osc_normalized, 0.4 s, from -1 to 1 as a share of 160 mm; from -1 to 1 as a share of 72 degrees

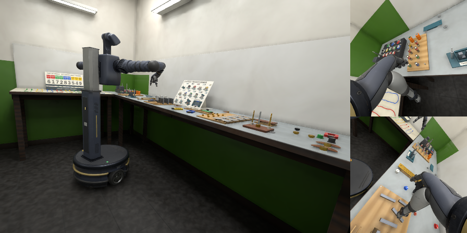R 382 -313 1005, 2 3 -100, 29 96 3, 71, tips 15 -12 123, 15 105 124, 6 43 74, -10 40 66, -21 39 59. L 455 395 1027, 0 0 -100, -99 -14 0, 96, tips 15 12 123, 21 -106 124, 4 -106 125, -13 -107 122, -28 -104 102. Base. Camera -948 -1437 1025, 83 52 -19, 54 -84 8

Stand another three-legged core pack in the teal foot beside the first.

[-0.173, -0.647, -0.114, 0.000, 0.005, -0.014, -0.48, 0.000, 0.000, 0.000, 0.000, 0.000, 0.000, 0.000, 0.000, 0.000, 0.000, 0.000, 0.000, 0.000, 0.000, 0.000, 0.000, 0.000, 0.000, 0.000, 0.000, 0.000, -1.00, 0.000, 0.000, 0.000, 0.000, 0.000, 0.000, 0.000, 0.000, 0.000, 0.000, 0.000, 0.000, 0.000, 0.000, 0.000, 0.000, 0.000, 0.000]
